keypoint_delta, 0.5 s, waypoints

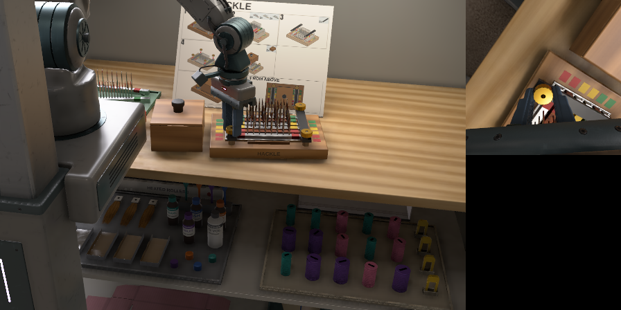R 11 645 1264, 1 100 0, -60 0 80, 26. Base. Camera 716, 1 49 87, 100 -2 0

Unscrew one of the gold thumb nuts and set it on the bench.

R498499501491501541507501457 B500500500
